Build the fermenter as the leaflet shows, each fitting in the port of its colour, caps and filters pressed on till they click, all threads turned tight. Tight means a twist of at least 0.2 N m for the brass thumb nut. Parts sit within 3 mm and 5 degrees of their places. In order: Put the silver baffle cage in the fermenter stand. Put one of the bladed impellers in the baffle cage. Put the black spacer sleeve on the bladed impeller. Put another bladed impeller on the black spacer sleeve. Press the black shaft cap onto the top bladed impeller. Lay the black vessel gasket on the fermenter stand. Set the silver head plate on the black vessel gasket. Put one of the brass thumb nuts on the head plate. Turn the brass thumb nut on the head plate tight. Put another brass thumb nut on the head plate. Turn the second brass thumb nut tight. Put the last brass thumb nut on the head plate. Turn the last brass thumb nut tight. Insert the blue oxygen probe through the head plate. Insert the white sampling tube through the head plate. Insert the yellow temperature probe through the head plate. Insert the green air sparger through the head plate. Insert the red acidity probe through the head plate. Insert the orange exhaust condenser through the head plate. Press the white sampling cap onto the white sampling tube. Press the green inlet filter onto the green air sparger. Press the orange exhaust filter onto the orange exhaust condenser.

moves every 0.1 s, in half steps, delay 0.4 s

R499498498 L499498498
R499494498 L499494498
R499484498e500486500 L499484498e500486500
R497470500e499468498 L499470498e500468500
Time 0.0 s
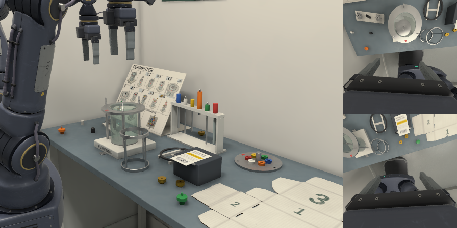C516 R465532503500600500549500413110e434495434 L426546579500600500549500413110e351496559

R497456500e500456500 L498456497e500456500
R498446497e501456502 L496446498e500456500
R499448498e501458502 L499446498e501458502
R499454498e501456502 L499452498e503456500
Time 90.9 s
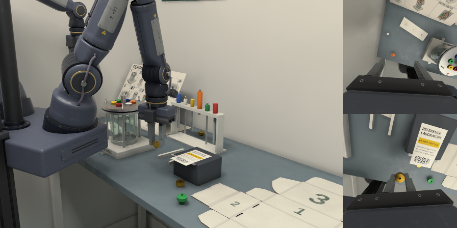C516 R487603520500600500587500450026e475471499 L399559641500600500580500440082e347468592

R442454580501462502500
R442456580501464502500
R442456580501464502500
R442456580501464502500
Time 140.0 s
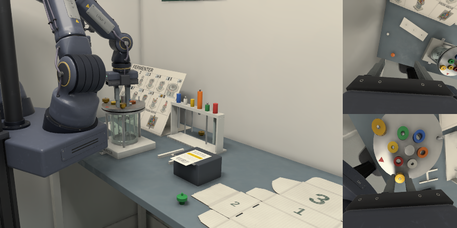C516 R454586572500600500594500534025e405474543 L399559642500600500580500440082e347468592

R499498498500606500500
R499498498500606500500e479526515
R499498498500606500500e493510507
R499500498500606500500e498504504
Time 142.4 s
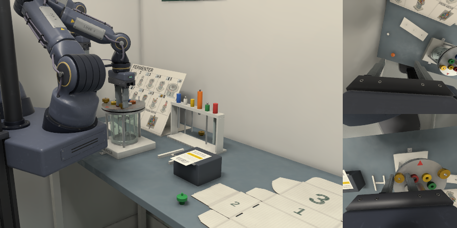C516 R454586572500600500436500577032e385495554 L399559642500600500580500440082e347468592

R500498497500386500500
R500498497502386499500e538462478
R502500499502388499500
R500500497500388500500
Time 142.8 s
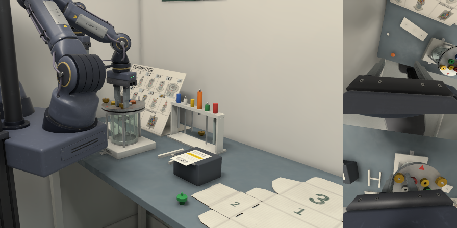C516 R454587572500600500415500553032e391487551 L399559642500600500580500440082e347468592

R500498497500388500500
R500498497500388500500
R499498498500386500500e565466471
R499500498500388500500
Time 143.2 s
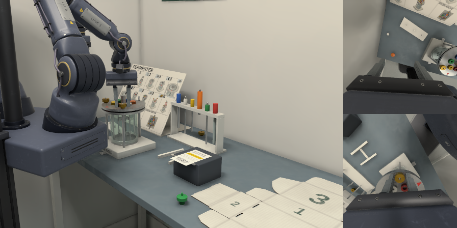C516 R454587572500600500404500473032e400478545 L399559642500600500580500440082e347468592

R500498497500388500500
R500498497500388500500
R499498498500388500500
R499500498500388500500
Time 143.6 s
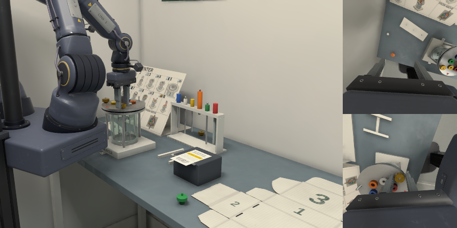C516 R454587572500600500454500411032e412470540 L399559642500600500580500440082e347468592

R500500497500386500500e538492488
R500498497500388500500e515498497
R499498498500390500500e503500500
R499500498500386500500e503500500
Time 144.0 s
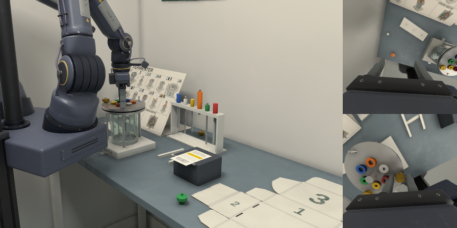C516 R454587572500600500533500406032e424466534 L399559642500600500580500440082e347468592

R500500497500388500500e500502503
R500498497500388500500e498502501
R499498498500386500500e497500502
R499500498500386500500e501500502
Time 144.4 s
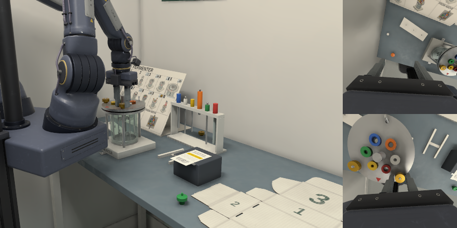C516 R454586572500600500592500461032e429464533 L399559642500600500580500440082e347468592

R499500498500388500500e500500503
R500498497500386500500e501500502
R500498497500388500468e503500500
R499500498500386500500e498500501
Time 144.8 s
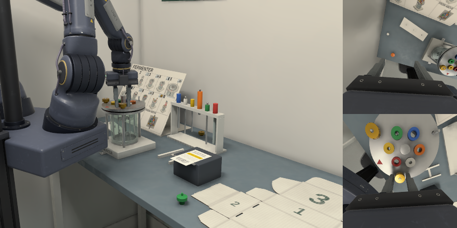C516 R454587572500600500591500541032e429465533 L399559642500600500580500440082e347468592

R499500498500396500500e498502501
R499498498500434500500
R500498500501472502500
hold
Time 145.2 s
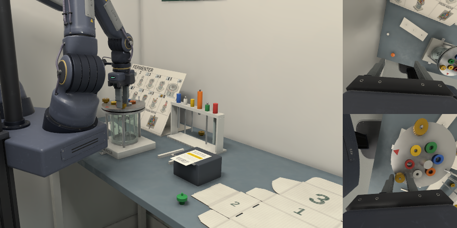C516 R454587571500600500532500595032e430464533 L399559642500600500580500440082e347468592

R500498500502500499500
hold
hold
R499498498500546500500
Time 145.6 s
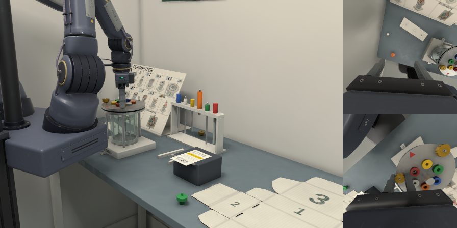C516 R454587571500600499483501598026e430465533 L399559642500600500580500440082e347469592

R499498498500590500500e451510520
R499498498500608500500
R499498498500610500500
R499498498500610500500
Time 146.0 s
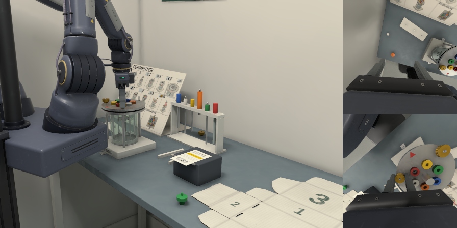C516 R454587571500600499482500598026e430465533 L399559642500600500580500440082e347469592

R500498497500608500500
R500498497500608500500e435532529
R499498498499610498500
R499498498499610498500
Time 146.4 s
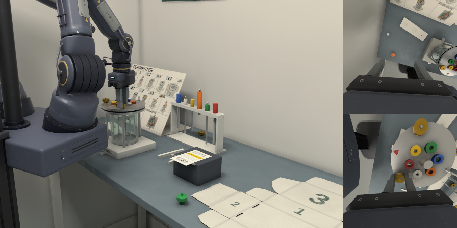C516 R454587572499600500551500586026e420467537 L399559642500600500580500440082e347468592

R499498498500608500500
R499498498500608500500
R499498498500608500500
R499498498500610500500e451550527
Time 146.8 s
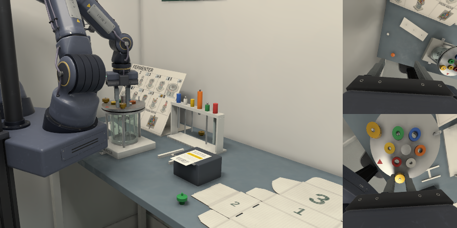C516 R454587572500600500597500524026e406473542 L399559642500600500580500440082e347468592

R499498498500610500500
R499498498500610500500e474530516
R499498498500610500500e493510505
R499498498500610500500e498502501
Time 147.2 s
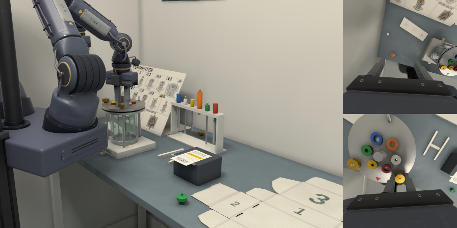C516 R454587572500600500585500447026e396482548 L399559642500600500580500440082e347468592

R499498498500608500500e500500500
R497498500500610500500e502496499
R497498500500612500500e497504502
R497498500500610500500e497506502
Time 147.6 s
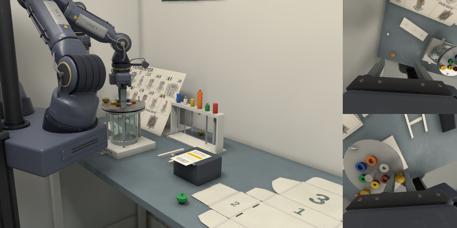C516 R455587572500600500521500402026e390489551 L399559642500600500580500440082e347468592

R497498500500608500500e502500499
R497498500501610502500e506494498
R497498500501608502510e503498500
R497498500500608500507e501502502
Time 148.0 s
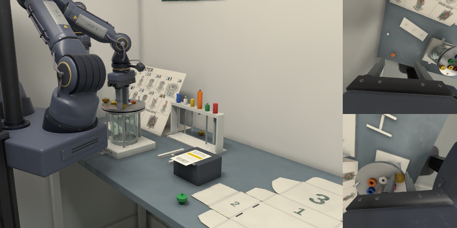C516 R455587571500600500445500416026e389489552 L399559642500600500580500440082e347468592

R499498498500602500500e484526512
R500498500501566502500
hold
R500500497500504500500
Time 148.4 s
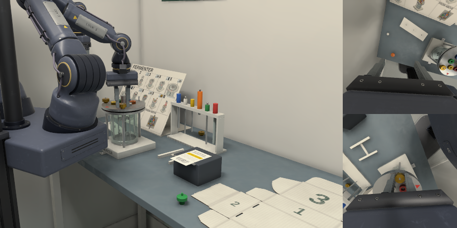C516 R454587571500600500402500481026e389489552 L399559642500600500580500440082e347468592

R499500496500492500500
R500500497500454500500
R500500497500412500500
R500498497500392500500
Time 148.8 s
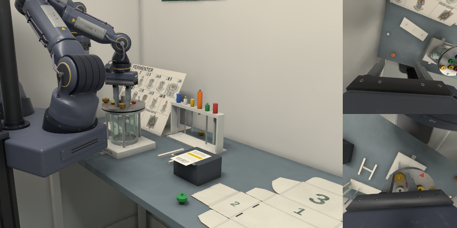C516 R454587572500600500404500529033e387493554 L399559642500600500580500440082e347469592

R500498497502388499500
R500498497502388499500
R500500497500386500500
R500500497500388500500
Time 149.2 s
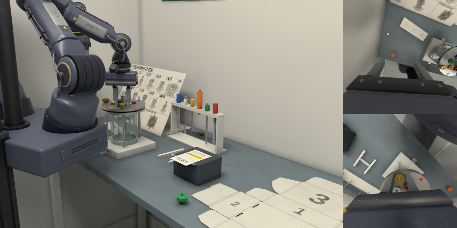C516 R454587572500600500400500498033e390489552 L399559642500600500580500440082e347469592

R500498497500386500500
R500498497500386500500
R499498498500386500500
R499500498500386500500
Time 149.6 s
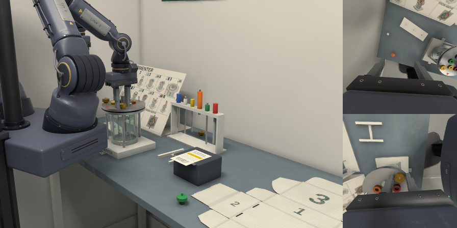C516 R454587572500600500433500426033e399479546 L399559642500600500580500440082e347469592

R500500497500388500500
R500498497500386500500
R500498497500388500500
R499498498500386500500
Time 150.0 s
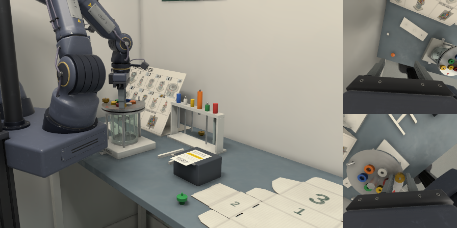C516 R454587572500600500510500401033e412471540 L399559642500600500580500440082e347469592

R499500498500388500500e537492491
R502498499500390500500e516496498
R500498497500388500500e506498501
R499498498500386500500e501500502
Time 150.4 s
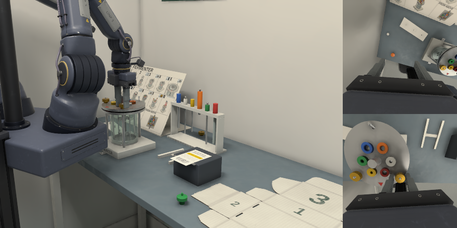C516 R454587572500600500580500439033e424466535 L399559642500600500580500440082e347469592

R499500498500384500500e497502502
R499500498500388500500e497502502
R500500497500386500500e502500499
R500498497500386500500e500500500
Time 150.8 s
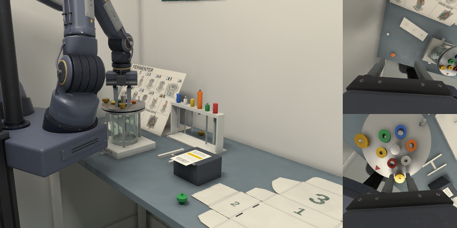C516 R454587572500600500599500516033e429465533 L399559642500600500580500440082e347468592

R499498498500388500500e498500501
R499498498501388502500e503498500
R499500498501386502467e517496496
R500500497502388499500
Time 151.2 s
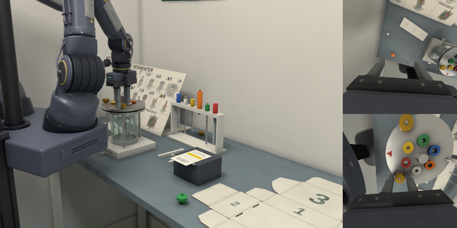C516 R454587572500600499554501584033e429465533 L399559642500600500580500440082e347469592

R500500497502394499500
R500498500500432500500
R500498500500474500500
hold
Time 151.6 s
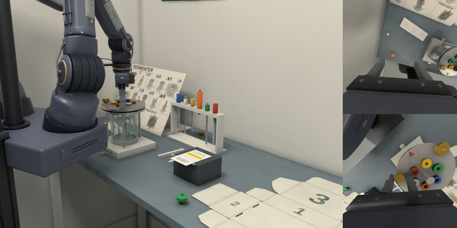C516 R454587572499600499476500597033e430464533 L399559642500600500580500440082e347468592

hold
hold
hold
R500498500500546500500
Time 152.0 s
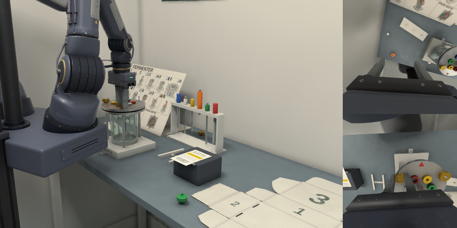C516 R454587571500600499431501573026e436464531 L399559642500600500580500440082e347468592

R500498500500590500500
R500498500502612499500
R500498500502610499500
R499498498500612500500
R499498498500610500500
R499498498500610500500
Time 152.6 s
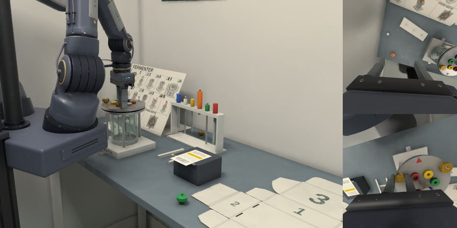C516 R454587571500600499457501590026e433464532 L399559642500600500580500440082e347468592

R500498497499610498500e435524529
R500498497499612498500
R500498497500608500500
R499498498500610500500e436538528
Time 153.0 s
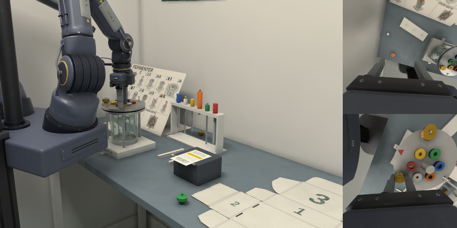C516 R454587572499600500535500594026e422467536 L399559642500600500580500440082e347468592

R499498498500610500500
R499498498500610500500
R499498498500610500500
R499498498498608501500e448550530
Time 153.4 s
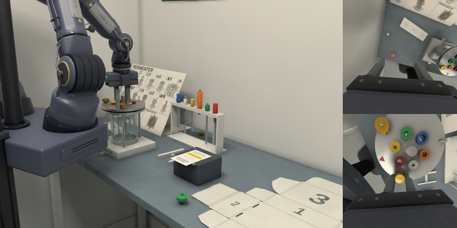C516 R454587572500600500592500540026e409472541 L399559642500600500580500440082e347468592

R499498498498610501500
R499498498500610500500
R499498498500610500500e479524512
R499498498500610500500e497502502
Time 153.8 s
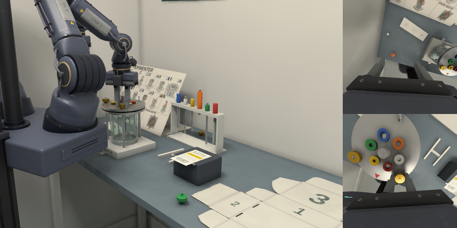C516 R454587572500600501592500462026e397480547 L399559642500600500580500440082e347468592

R499498498500610500500e503494498
R499498498500610500500e502498499
R497498500500610500500e500502500
R497498500500610500500e502498499
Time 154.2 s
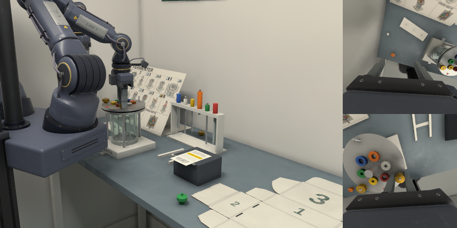C516 R455587572500600500537500407026e390489552 L399559642500600500580500440082e347469592

R497498500500612500500e503496498
R497498500500610500500e502500499
R497498500500610500510e501502502
R497498500501610502507e500502503
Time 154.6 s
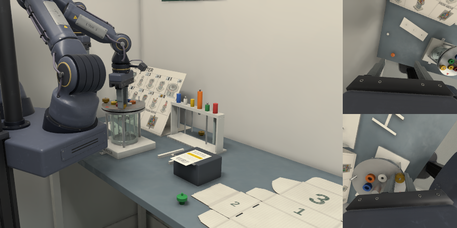C516 R455587571500600500460500409026e389489552 L399559642500600500580500440082e347468592

R497498500501604502500e496506505
R500498500500564500500
R499500498500526500500
R500500497
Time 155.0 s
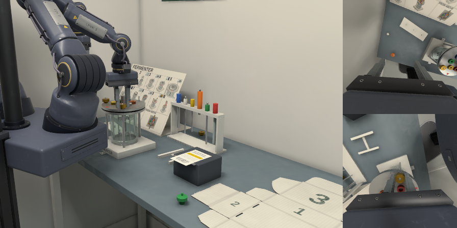C516 R454587571501600500406500466026e389489552 L399559642500600500580500440082e347468592

R500500497500492500500
R500498497500454500500
R500498497500412500500
R502500496500390500500
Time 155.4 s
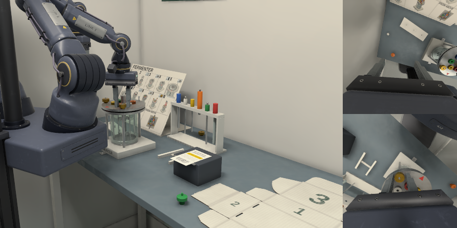C516 R454587572500600500401500515033e388491553 L399559642500600500580500440082e347468592

R500500497500388500500
R500498497500388500500e541462478
R500498497500388500500
R500500497500386500500
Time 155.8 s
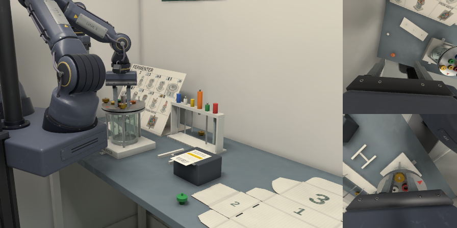C516 R454587572500600500401500483033e391486550 L399559642500600500580500440082e347468592

R500500497500388500500
R500498497500386500500
R499498498500386500500
R499498498500386500500
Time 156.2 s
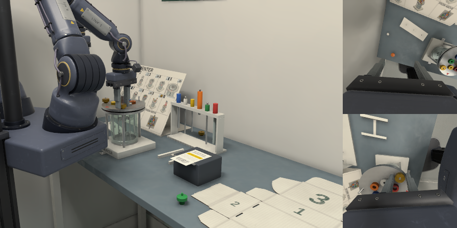C516 R454587572500600500445500416033e401477545 L399559642500600500580500440082e347468592

R500500497500388500500
R500500497500388500500
R499498498500388500500
R499498498500388500500
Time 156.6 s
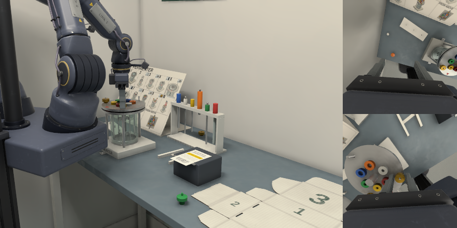C516 R454587572500600500525500403033e413470540 L399559642500600500580500440082e347468592

R502498499500388500500e529494489
R500498497500388500500e504500499
R499498498500388500500e497502502
R498500497500388500500e501500502
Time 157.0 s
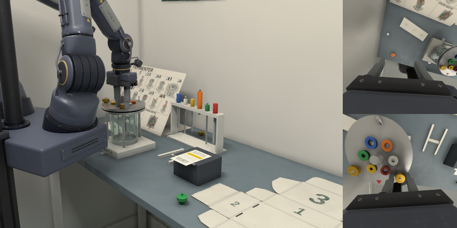C516 R454587572500600500588500452033e425465535 L399559642500600500580500440082e347468592

R499500498500388500500e501502502
R499498498500386500500e498502501
R500498497500388500500e498500501
R500500497500386500500e501500502
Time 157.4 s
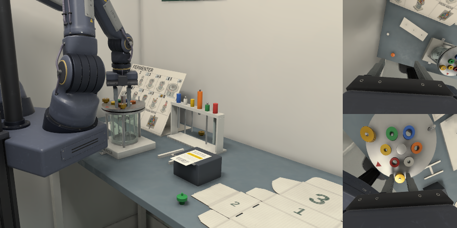C516 R454587572500600500595500531033e429465533 L399559642500600500580500440082e347468592

R500500497500386500500e500500503
R499498498500386500500e510498497
R499498498500386500467
R499500498501388502500
